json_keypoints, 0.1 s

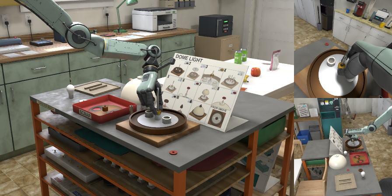R 651 -155 93, 22 -27 -94, -78 -63 0, 15, tips 19 32 148, 21 78 150, 8 54 75, -14 52 68. Base. Camera 148 -1456 606, 32 90 -31, 94 -33 -1
{"arm": {"points": [624.6, -122.1, 205.0, 664.4, -143.9, 92.5, 637.1, -165.9, 92.6], "thumb": [18.6, 32.1, 148.3], "index": [20.6, 78.4, 149.7], "middle": [8.1, 54.2, 75.3], "ring": [-13.6, 51.9, 67.6]}, "base": [0.0, 0.0, 0.000]}

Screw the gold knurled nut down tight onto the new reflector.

{"arm": {"points": [624.4, -122.4, 204.2, 665.8, -141.8, 91.5, 634.5, -167.1, 91.5], "thumb": [19.1, 28.2, 148.3], "index": [19.6, 82.3, 149.6], "middle": [8.0, 53.4, 76.0]}, "base": [0.1, 0.0, 0.000]}
